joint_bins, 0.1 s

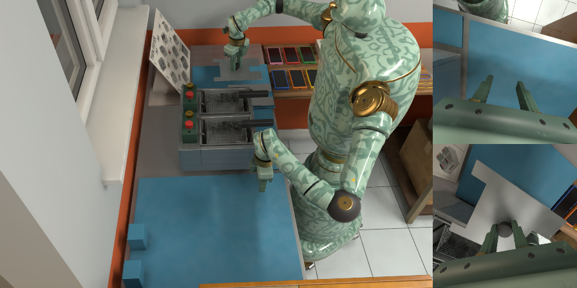R joints 76 60 -70 114 123 -119 138, 428 -290 199, 0 -1 -100, -71 -70 1, 29. L joints 45 59 -48 123 111 -124 -83, 379 283 133, 1 0 -100, -1 100 0, 50. Torso joints 370. Base. Camera 552 1066 1226, -2 -66 -75, -100 4 -1

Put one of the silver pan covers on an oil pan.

137 116 124 122 134 124 138 0 128 128 128 128 128 128 128 117 128 128 128 128
